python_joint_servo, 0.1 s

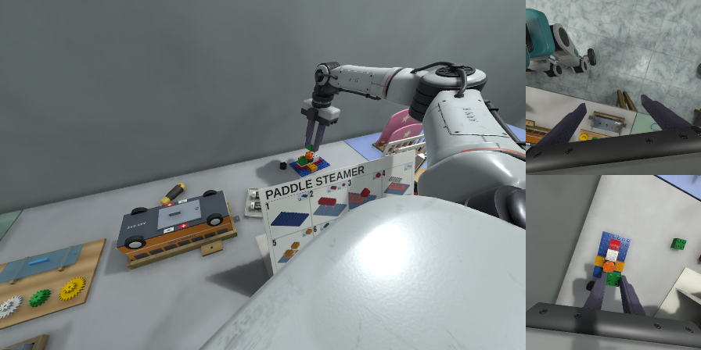R joints 110 72 -119 62 -79 84 85, 447 -608 123, -1 1 -100, -99 12 1, 31. L joints 39 121 -18 121 -56 97 -162, 254 432 304, 0 0 -100, 0 100 0, 128. Torso joints 356. Base. Head -42 43. Camera 131 -56 530, 54 -49 -68, -67 -74 0
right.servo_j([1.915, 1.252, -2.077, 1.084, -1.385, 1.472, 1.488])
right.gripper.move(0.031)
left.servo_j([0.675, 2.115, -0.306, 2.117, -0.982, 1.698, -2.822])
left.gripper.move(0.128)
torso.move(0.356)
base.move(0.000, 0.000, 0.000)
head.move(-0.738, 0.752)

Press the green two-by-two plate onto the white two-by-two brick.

right.servo_j([1.811, 1.183, -2.065, 0.855, -1.320, 1.429, 1.393])
right.gripper.move(0.000)
left.servo_j([0.674, 2.115, -0.305, 2.117, -0.983, 1.698, -2.822])
